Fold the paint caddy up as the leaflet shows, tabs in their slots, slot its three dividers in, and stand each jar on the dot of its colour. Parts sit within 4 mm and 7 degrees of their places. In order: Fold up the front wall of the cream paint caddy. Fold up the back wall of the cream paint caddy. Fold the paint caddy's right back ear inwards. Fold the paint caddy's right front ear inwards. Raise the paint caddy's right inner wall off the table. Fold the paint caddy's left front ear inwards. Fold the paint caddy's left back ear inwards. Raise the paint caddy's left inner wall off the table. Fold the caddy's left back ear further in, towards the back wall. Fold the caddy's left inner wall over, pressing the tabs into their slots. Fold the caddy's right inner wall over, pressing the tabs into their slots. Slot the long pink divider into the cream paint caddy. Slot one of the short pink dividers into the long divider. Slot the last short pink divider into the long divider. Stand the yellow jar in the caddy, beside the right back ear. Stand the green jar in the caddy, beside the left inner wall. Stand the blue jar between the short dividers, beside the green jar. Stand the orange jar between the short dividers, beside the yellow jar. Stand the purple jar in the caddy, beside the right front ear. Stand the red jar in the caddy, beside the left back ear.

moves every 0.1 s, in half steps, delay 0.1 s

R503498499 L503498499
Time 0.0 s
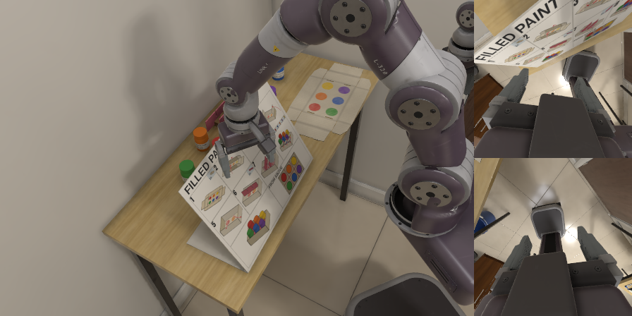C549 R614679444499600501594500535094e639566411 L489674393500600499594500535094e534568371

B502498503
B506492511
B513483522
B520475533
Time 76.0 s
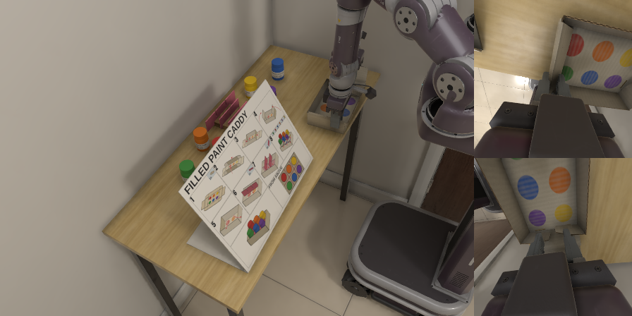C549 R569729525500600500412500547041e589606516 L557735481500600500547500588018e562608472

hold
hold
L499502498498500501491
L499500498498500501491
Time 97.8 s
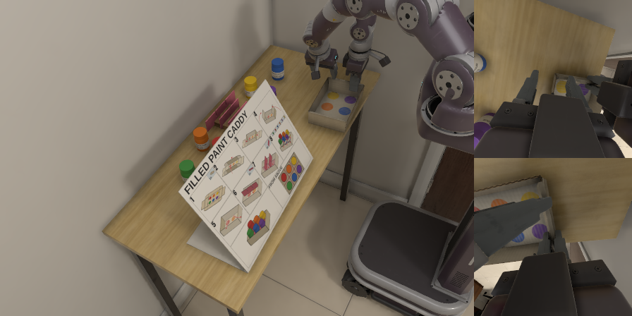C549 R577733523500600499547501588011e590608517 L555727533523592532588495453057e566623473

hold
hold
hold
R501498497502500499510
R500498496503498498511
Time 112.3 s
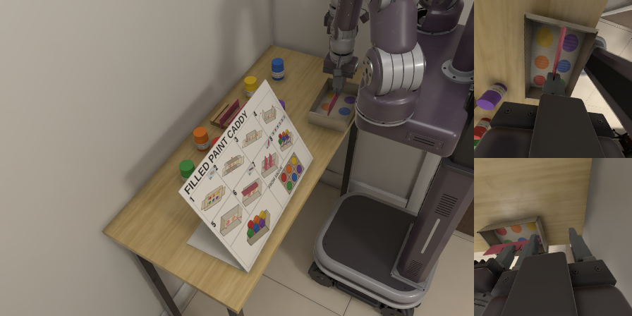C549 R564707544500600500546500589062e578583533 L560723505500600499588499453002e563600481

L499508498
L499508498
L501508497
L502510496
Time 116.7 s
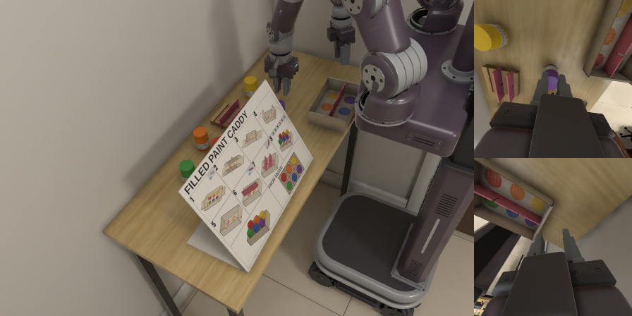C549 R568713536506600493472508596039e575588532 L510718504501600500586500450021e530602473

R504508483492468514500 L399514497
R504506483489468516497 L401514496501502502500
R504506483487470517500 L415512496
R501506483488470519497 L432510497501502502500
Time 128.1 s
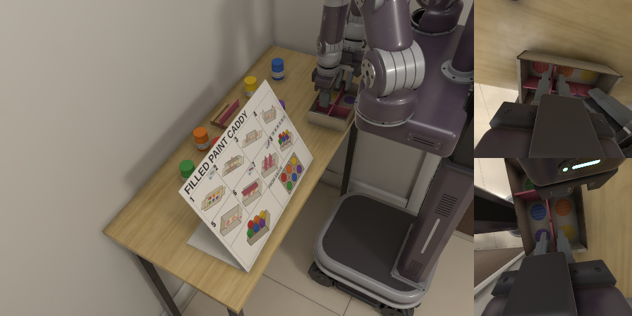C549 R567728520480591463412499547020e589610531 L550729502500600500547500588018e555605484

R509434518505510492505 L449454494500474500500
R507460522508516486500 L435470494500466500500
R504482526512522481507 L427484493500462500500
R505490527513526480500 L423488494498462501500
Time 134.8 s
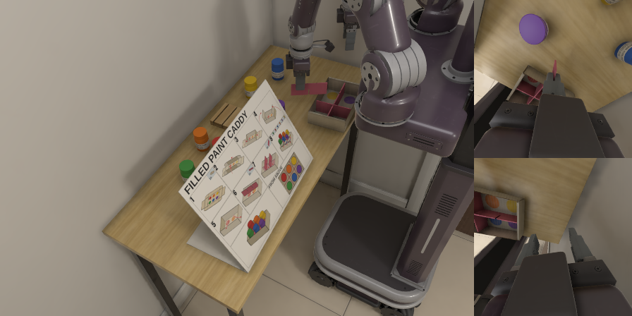C549 R575708553500600500507500600062e580581546 L532719510499600500507500600002e544599480

L578502515499536498500
L578502515499536498500
L575500514502536499500
L565500509502530499500
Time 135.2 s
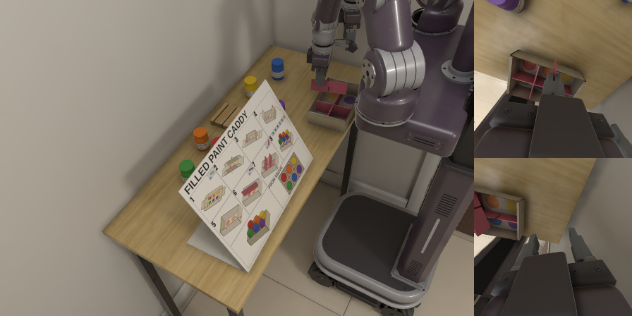C549 R575708553500600500508500600062e580581546 L549720513499600500534501594002e555599483

L549500507499522498500
L526500505499512498500
hold
hold
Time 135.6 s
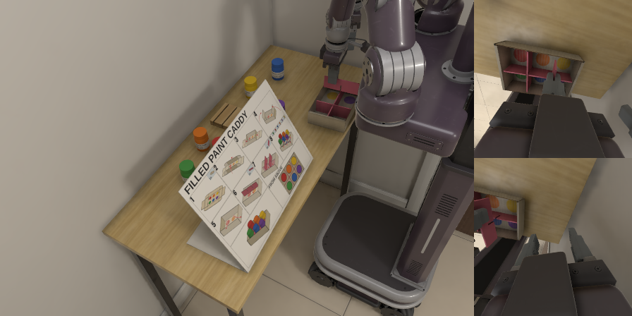C549 R575708552500600500508500600062e580581546 L558720515500600500547501588002e562600485

hold
hold
hold
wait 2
L496500498502500499500
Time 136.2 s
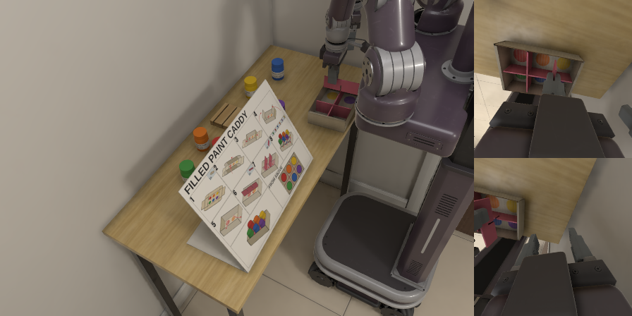C549 R575708553500600500508500600062e580581546 L557720515500600500547501588002e561600485

L496504498
L498506497
L501508497
L502510499
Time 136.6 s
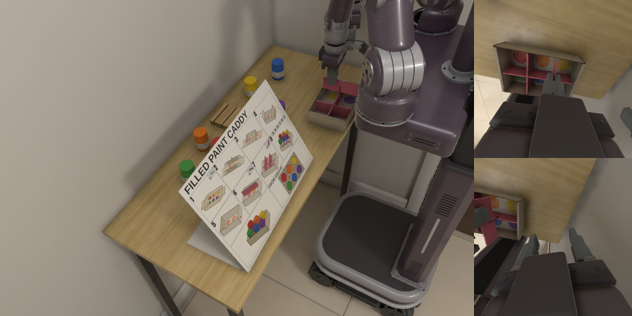C549 R575708552500600500507500600062e580581546 L557721515500600500547500589002e561600485

L500510500
L499508498
L501510497
L501510497
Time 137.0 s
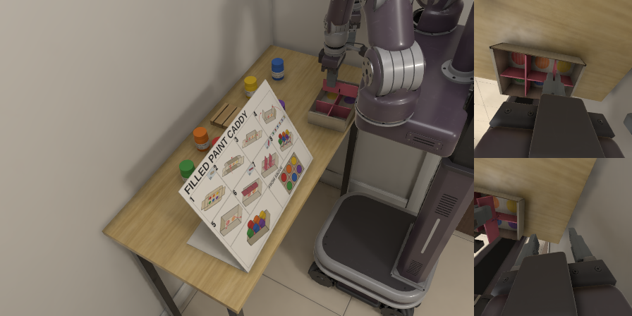C549 R575708553500600500508500600062e580581546 L557724515500600500547500588002e561602486

L501510497
L501508497
L501508497
L502510499
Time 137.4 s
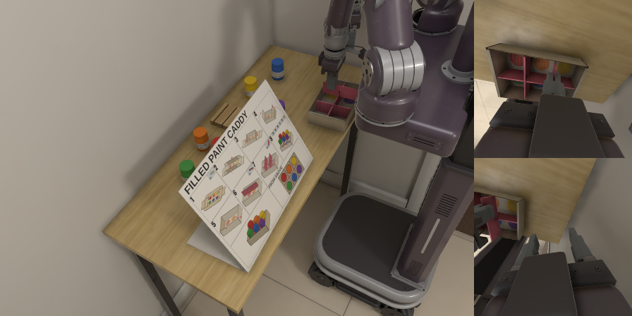C549 R575708553500600500507500600062e580581546 L557727515500600500547500588002e561605487

L502510499
L501508497
L501506497
L501504497
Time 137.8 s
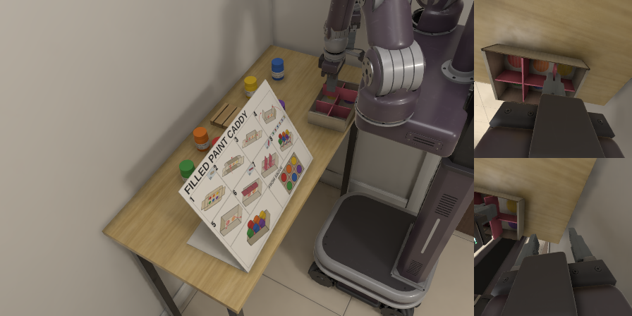C549 R575708553500600500507500600062e580581546 L557729515500600500547500588002e561606488

L501506497
L499508498
L499508498
L501508497
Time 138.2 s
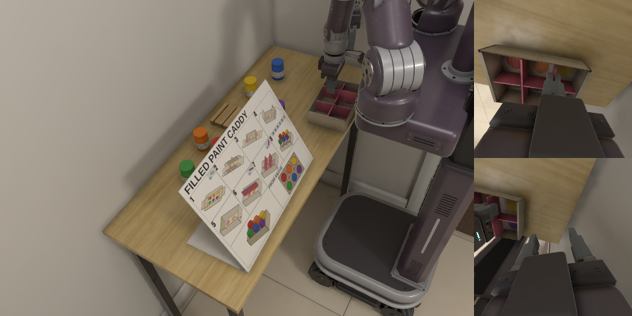C549 R575708552500600500508500600062e580581546 L557730515500600500547500588002e560608488

L501510497
L501510497
L501510497
L502508499
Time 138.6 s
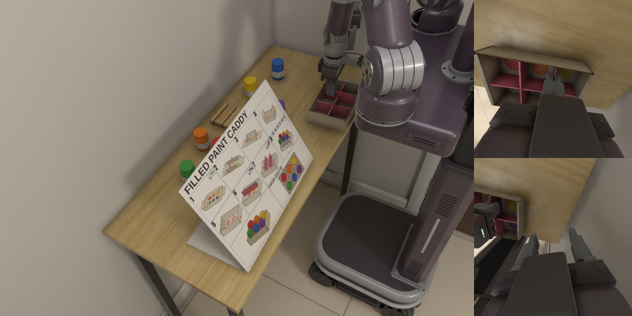C549 R575708553500600500507500600062e580581546 L557733515500600500547500588002e560610489

L502506499
L501504497
L501504497
L499504498501500502500
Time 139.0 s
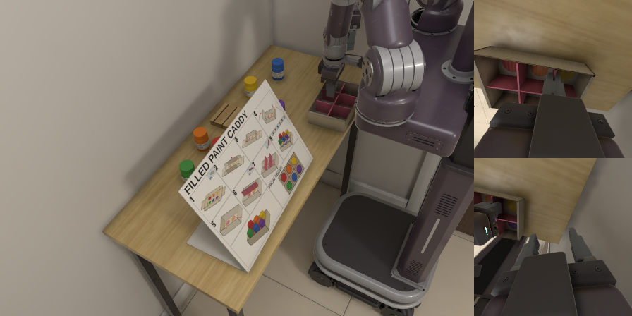C549 R575708552500600500507500600062e580581546 L557734515501600500547500588002e560612490

L499506498
hold
L501498497500500500500
hold
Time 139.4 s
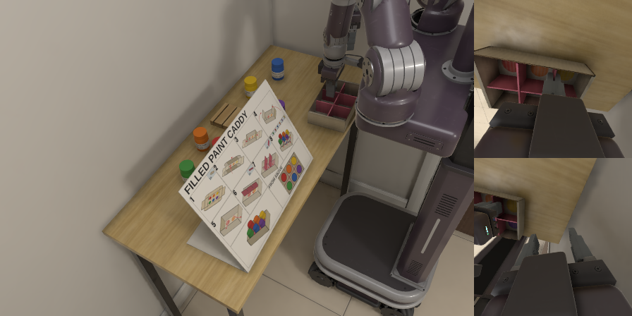C549 R575708552500600500507500600062e580581546 L557734515500600500547500588002e560612490

hold
hold
hold
hold
L499498498501500502516
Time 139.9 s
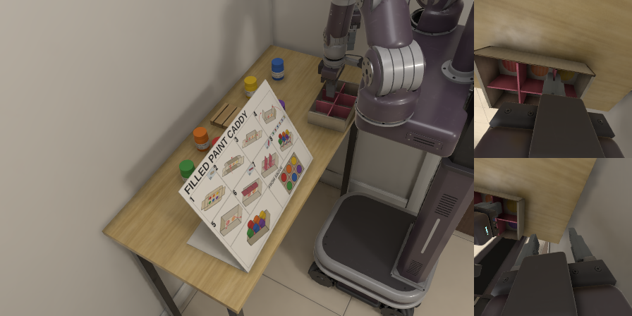C549 R575708552500600500508500600062e580581546 L557734515500600500547500588002e560612490

hold
hold
hold
L501494497
L501470497
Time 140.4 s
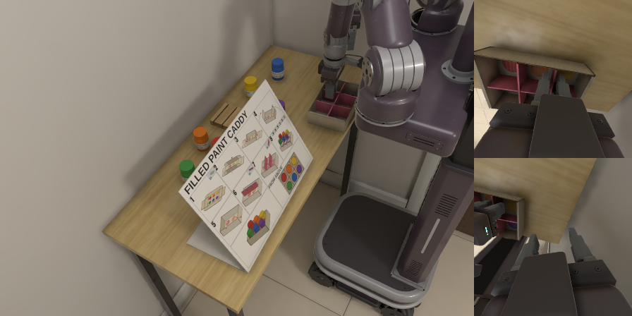C549 R575708552500600500507500600062e580581546 L557734515500600500547500588018e561612490

R498498497 L500446496
R484500493500498500500 L492442495502504499500
R472500489500496500500 L484448493
R465500489500496500500 L477454493500506500505
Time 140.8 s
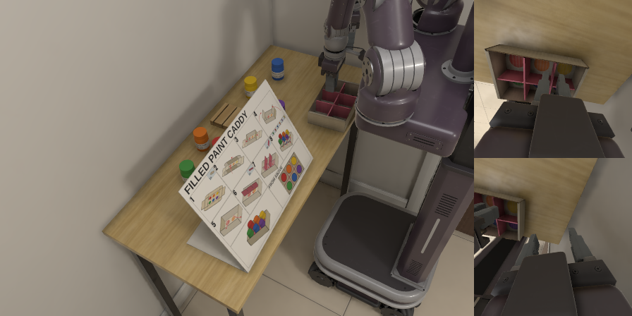C549 R574708552500600500507500600062e579582545 L556725515500600501548499588018e560604486

R445500487502494499500 L450466491498514501500
R419500484501490497500e454510465 L416484486498520501504e447492486
R403502480501488497500e457516454 L396494485500524500500
R397498479502486496500 L391498481500526500504
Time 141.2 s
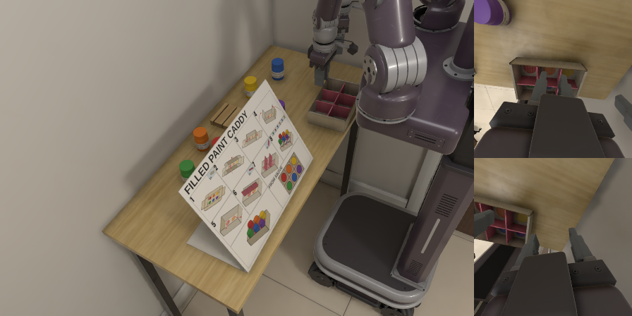C549 R562709549498600499502501600062e572583542 L545718514500600501556499583026e553598483

R399496478502486499500 L391492481501528502500
R406504474498488501500 L394494481499528503503
R405504477499488503500 L395494483499526503500
R405506477499488503500 L393496484499526503503
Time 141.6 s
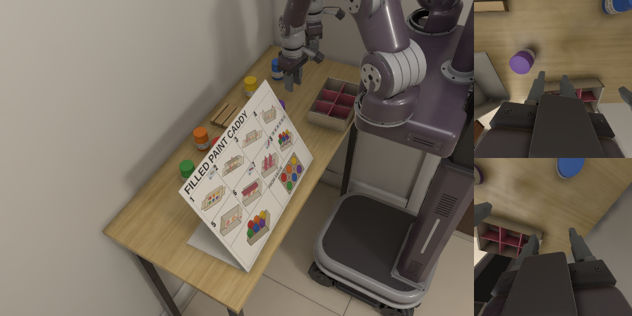C549 R538710544501600500491500600062e560589530 L519717509501600501573499568033e535600477

R405506477499488503500 L392496482499526503500
R405504477499488503500 L394496481499526503504
R404504478499488503500 L394494474501528502500
R404506478500488500500 L398494465501528502504
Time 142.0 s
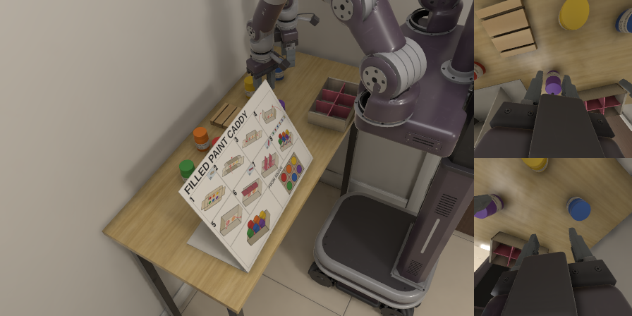C549 R520711540501600500483500599062e554595526 L499717506501600500584499555040e526603474

R405504477500488500500 L407496450499528503500
R407504476499488503500 L415496435499530503503
R421504479499488503500 L425496425499528503500
R438504484499492503500 L435494415499528503503
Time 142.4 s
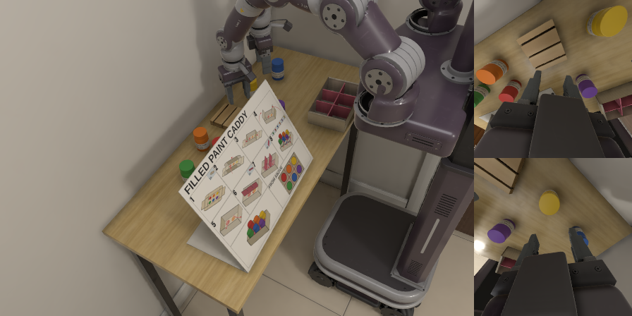C549 R499712535501600500474500597062e547607521 L478716496501600501594499535047e515606466

R464502492499496503500 L441494409499528503500
L444496407499526503504
L444496407499526503500
L444496407499526503503
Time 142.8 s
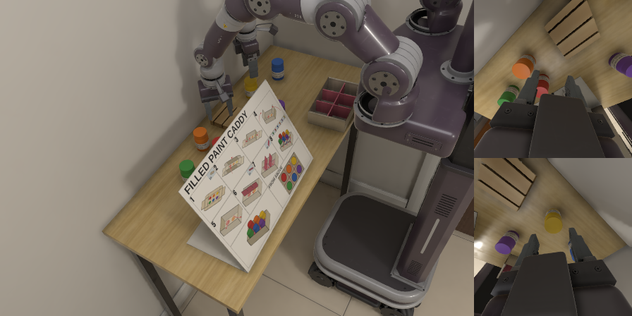C549 R490713533501600500471500596062e544614519 L464715477500600501599500515054e507606454

L444496407498526501500
L444496407498526501503
L444494407499526503500
L448496410499526503500
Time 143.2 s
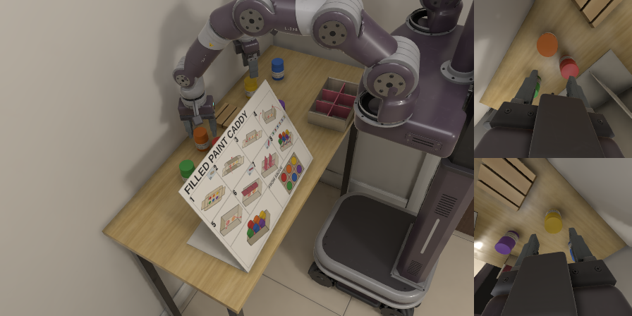C549 R490713533500600500471500596062e544614519 L450715454500600501600500493060e499609439

L454496423499522503500
L464496438498518501500
L479496463498512501500
L495498489498504501503
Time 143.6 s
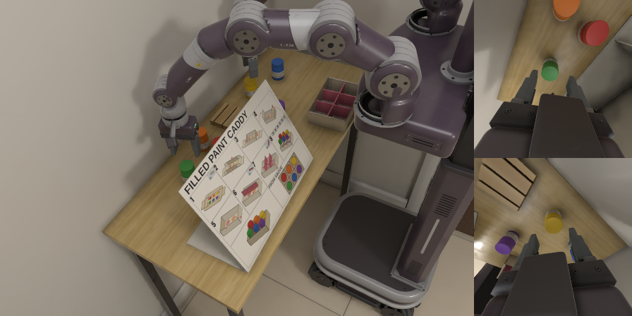C549 R490713533500600500471500596062e544614519 L441714440500600502598500479060e496612432

hold
hold
hold
hold
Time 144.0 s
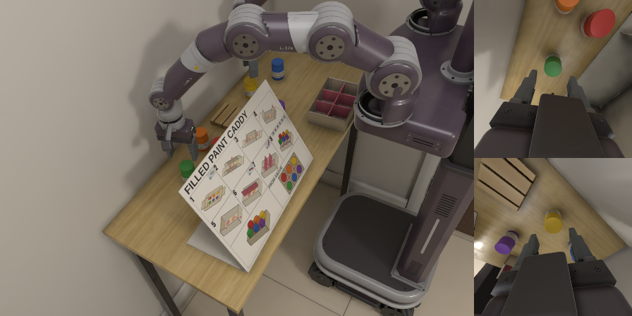C549 R490713533500600500471500596062e544614519 L441714438500600501597500477063e496613431

hold
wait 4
R504496502 L504496502
hold
hold
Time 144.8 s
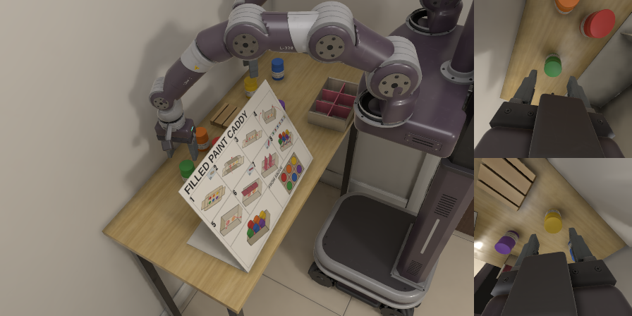C549 R490712533500600500471500596062e544614520 L441714438500600501597500477063e496613431

hold
R498514501 L503498501
R494532501500498500500
R496544500
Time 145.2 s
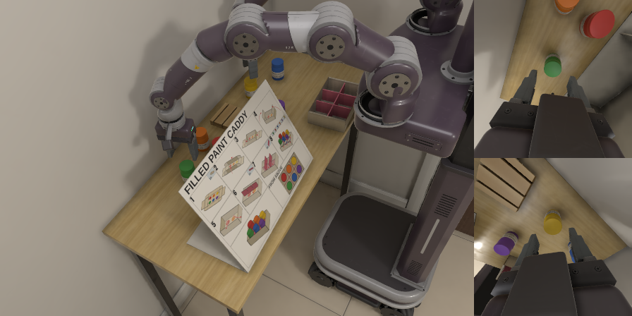C549 R489716533500600500470500595062e543618520 L441714438500600501597500477063e496613431

R498548501
R500544500
R503534501
R503518501
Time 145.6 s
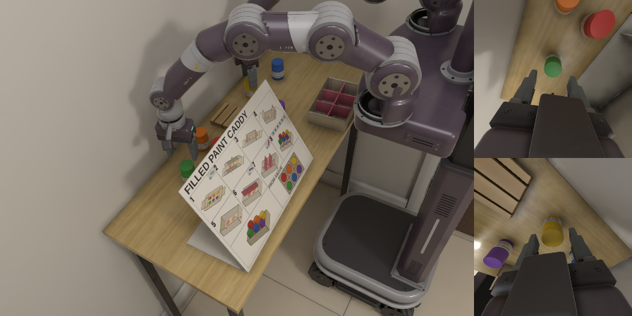C549 R488725533501600500470500595062e542624520 L441714438500600501597500477063e496613431

hold
R503498501
R503498501498500501460
R503498501498500501460
R503498501500500500460
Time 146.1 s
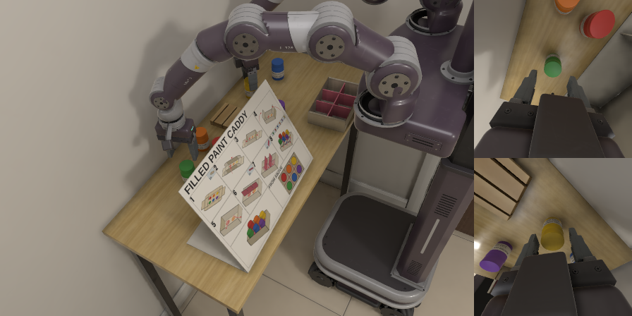C549 R488726533500600500470500595058e541627520 L441714438500600501597500477063e496613431

R503498501500500500490
R503492501500500500490
R503470501501500502490
R506444499
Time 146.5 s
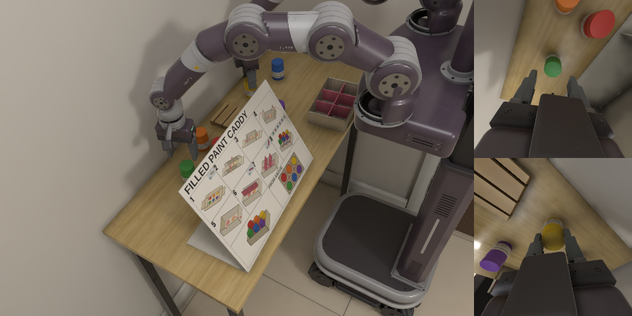C549 R488726533500600500470500595043e542626520 L441714438500600501597500477063e496613431

R533432496
R564438493499500498500
R588458490
R603480487
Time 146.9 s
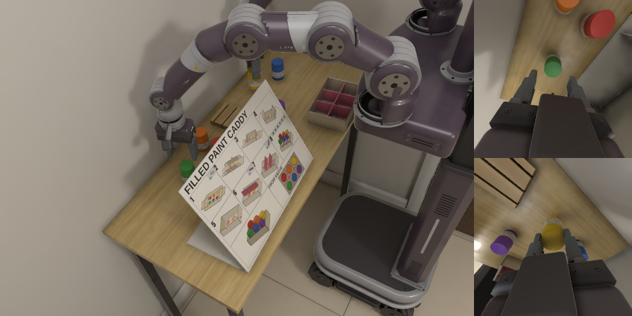C549 R495714533499600500470499595043e545610520 L441714438500600501597500477063e496613431

R610492488
R610492488
R610492488
R610494488
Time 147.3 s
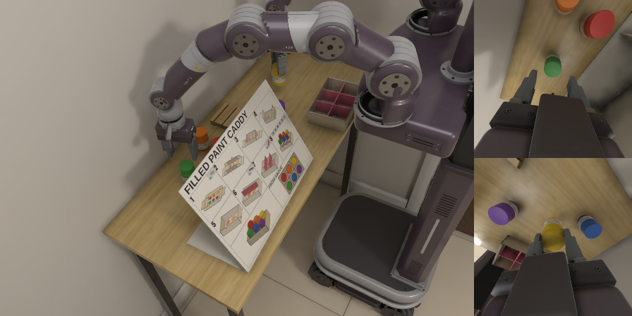C549 R517712530499600500470500595043e552595520 L441714438500600501597500477063e496613431

R612494487
R612492487
R610492488
R605494486
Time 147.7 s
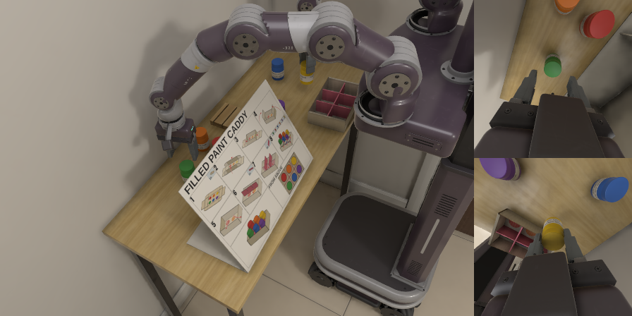C549 R540710527499600500470499595043e559587521 L441714438500600501597500477063e496613431

R585496489
R564496493
R542498495
Re546504487
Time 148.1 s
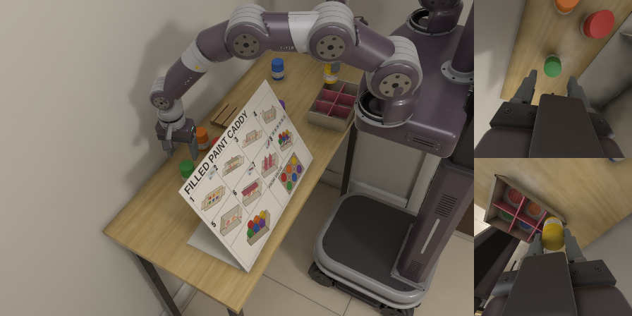C549 R558710525500600500470500595043e563583523 L441714438500600501597500477063e496613431

Re525500491
R503498501
Re533502489
Re521500492
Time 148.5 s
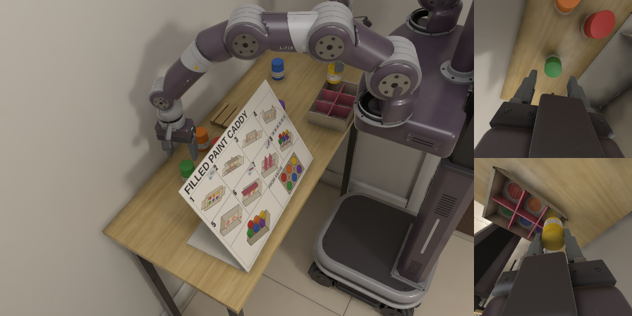C549 R560710525500600500470500595043e566584522 L441714438500600501597500477063e496613431

Re521504492
Re522502493
Re521500492
Re521500492
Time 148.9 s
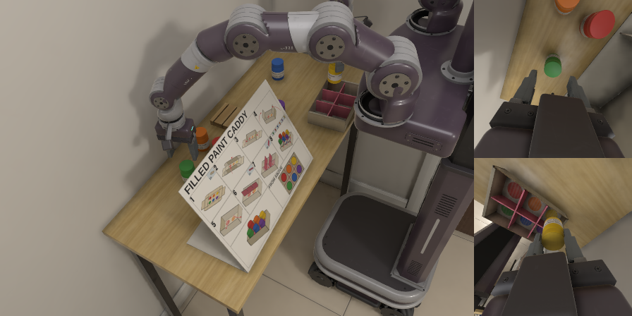C549 R560710525500600500470500595043e566584522 L441714439500600501597500477063e496613431

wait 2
R502500499
R501514497
R501528494500502500500
R500540496
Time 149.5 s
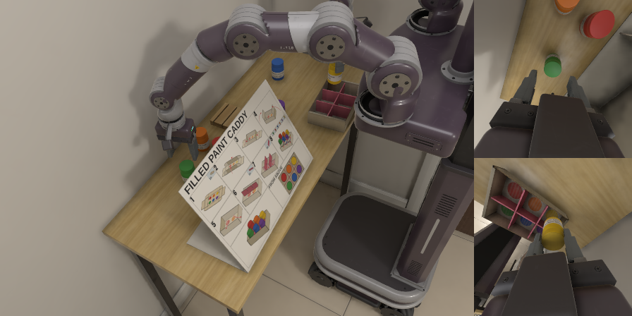C549 R560712524500600500470500595043e563587522 L441714438500600501597500477063e496613431

R502548499
R503544501
R504534500 L503500501
R504522500 L504514500
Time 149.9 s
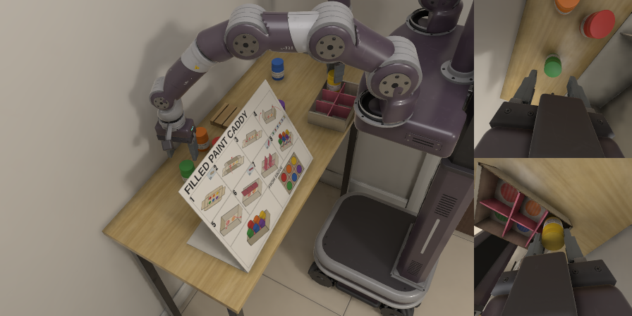C549 R560721524501600500471500596043e559595524 L441714438500600501597500477063e496613431

R503512501 L504530500498500501500
R500506500 L503542498
L502544499
R503502501 L503540501
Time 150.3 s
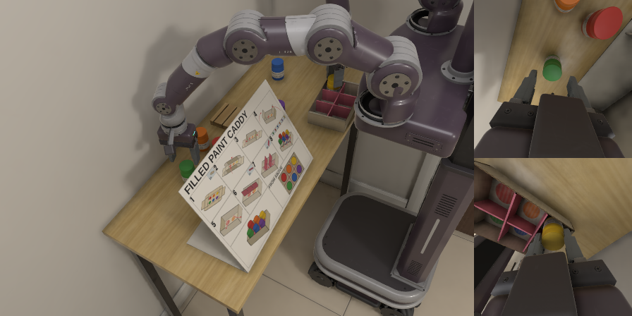C549 R560725524500600500471500596043e557599525 L441720438500600500597500477063e494618432

R504504500 L503532501
L503518501
hold
hold
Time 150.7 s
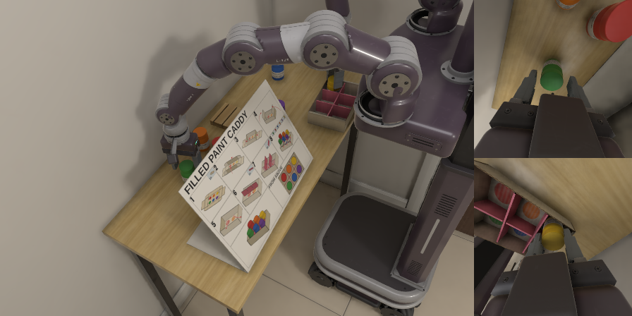C549 R560726524500600500471500596043e556600525 L441728438500600500597500477063e493623432

R503498501500500500510 L503498501500500500460
R501498502500500500508 L503498501500500500460
L502498499500500500460
L502496499500500500490
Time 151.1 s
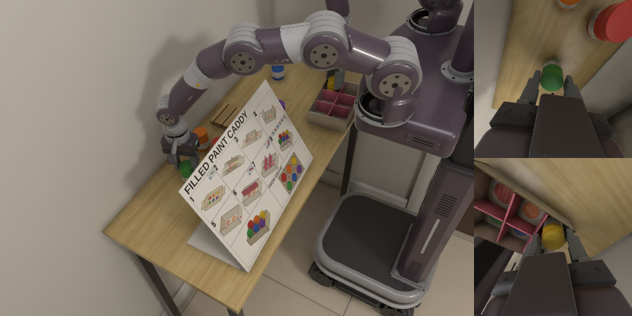C549 R560726524500600500471500596051e556600525 L441728438500600500597500477042e493624432

R503496501 L503492501498500501490
R503476501 L503468501498500501490
R498458504 L503440501
R475456520499494503503 L504412500
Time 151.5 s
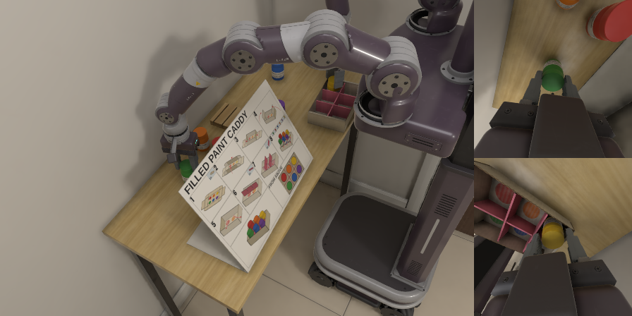C549 R559724524500600500471500596051e557597525 L441726438500600499597500477042e494621432

R451466538498490501504 L510400505
R434478549500490500500 L527412528
R425488554500488500500 L546436554
R423490555500486500500 L561458571
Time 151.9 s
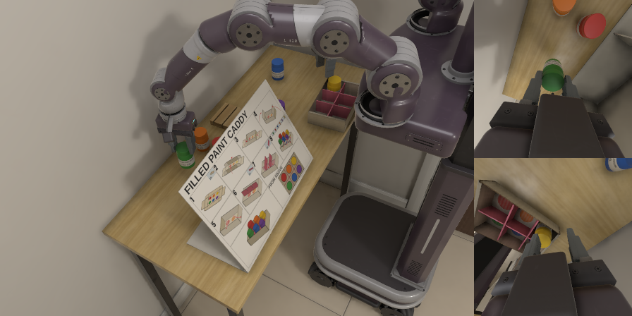C549 R550716531500600500465500594055e560591526 L443707440499600500597501477042e498606433

R426492556500488500504 L570470579
R426492556501488502500 L574476581
R427490553501488502500 L574476581
R426490551501488502500 L573476579
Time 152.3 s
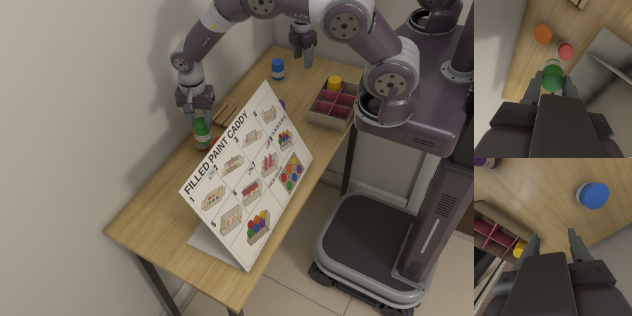C549 R533715543500600500456500590059e559594530 L456700457499600499597501477042e507596441

R429492552501488502503 L573478579
R440492544501490502500 L572478582
R456494532501492502500 L574478581
R479496515 L578482576
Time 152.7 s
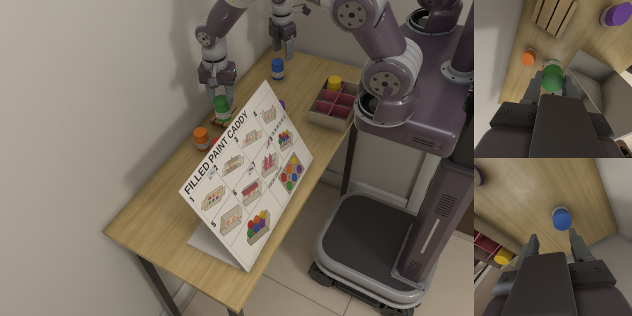C549 R518713554500600500448500586062e555601534 L471695474499600499597501477042e517589450

L585486567
L593492555
L599500542
L605508521501500497500
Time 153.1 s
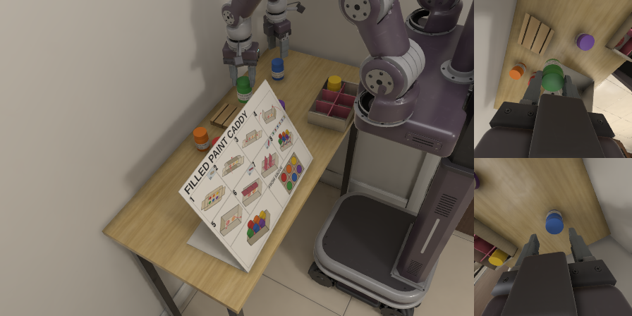C549 R515712556500600500447500585062e555602535 L489693489498600499597501477042e527585457

L607516506
L608520496
L609522493
L608522492
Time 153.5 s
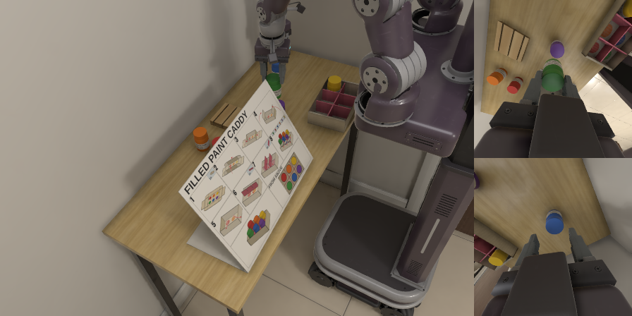C549 R515712556500600500447500585062e555602535 L511696492499600500597501477042e538581460

L607522490
L607522490
L609524489
L609522489
